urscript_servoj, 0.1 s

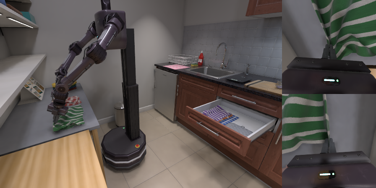R joints 52 11 -98 53 -29 -25 28, 554 -17 841, 37 16 -91, 93 -4 37, 3. L joints 48 36 -89 59 -27 -11 -16, 565 222 839, 36 -19 -91, -81 43 -41, 2. Torso joints 946. Base. Camera 445 1198 1356, -46 -80 -39, -86 50 -2
servoj([0.9039, 0.1985, -1.7062, 0.9319, -0.5008, -0.4277, 0.4969]) # right
rq_move(249) # right
servoj([0.8313, 0.6238, -1.5472, 1.0357, -0.4679, -0.1851, -0.2811]) # left
rq_move(250) # left
set_torso([0.946])
set_base([0.000, 0.000, 0.0000])

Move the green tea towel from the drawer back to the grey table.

servoj([0.8986, 0.1819, -1.7109, 0.8968, -0.4870, -0.4179, 0.4856]) # right
rq_move(255) # right
servoj([0.8268, 0.6140, -1.5422, 1.0214, -0.4654, -0.1865, -0.2716]) # left
rq_move(245) # left
set_base([0.000, 0.000, 0.0003])
